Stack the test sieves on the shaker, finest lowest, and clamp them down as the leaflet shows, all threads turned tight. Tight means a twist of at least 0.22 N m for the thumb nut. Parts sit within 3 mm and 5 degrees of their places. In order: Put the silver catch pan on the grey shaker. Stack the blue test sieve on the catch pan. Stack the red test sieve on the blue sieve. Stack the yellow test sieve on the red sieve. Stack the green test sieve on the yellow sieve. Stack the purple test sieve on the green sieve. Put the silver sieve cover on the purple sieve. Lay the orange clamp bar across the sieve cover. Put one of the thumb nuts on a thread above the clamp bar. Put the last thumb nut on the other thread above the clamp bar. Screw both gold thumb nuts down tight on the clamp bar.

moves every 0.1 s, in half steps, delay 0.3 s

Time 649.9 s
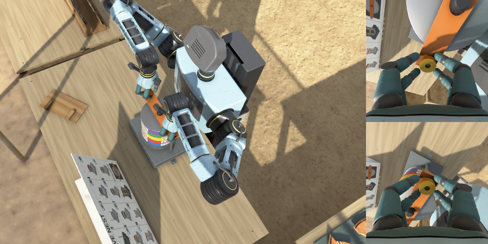C562 R487802442500600500536499593027t518479631i519521631m481521631r481478631e454751510 L513802396500600500540500591027t519522631i519478631m481478631r481521631e550755330

R502500501500348500500 L503498502498348499500e529464517
R502500501500348500500 L503498502498348499500
R502500501500348500500e480534482 L503498502498348499500
R502500501498350499500 L502498504500348500500
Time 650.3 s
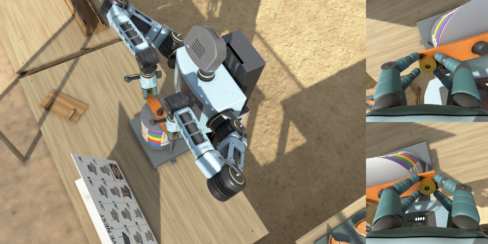C562 R487802442500600500455500589027t518479631i519521631m481521631r481478631e450757507 L513802396500600500459500591027t519522631i519478631m481478631r481521631e554750332

R502500501500350500500 L501498503500348500500e528464523
R502500501500348500500 L501500503500348500500
R502500501500348500500e482538478 L502500501498348499500
R502500501500348500500e487532483 L502500501498348499500e519476520
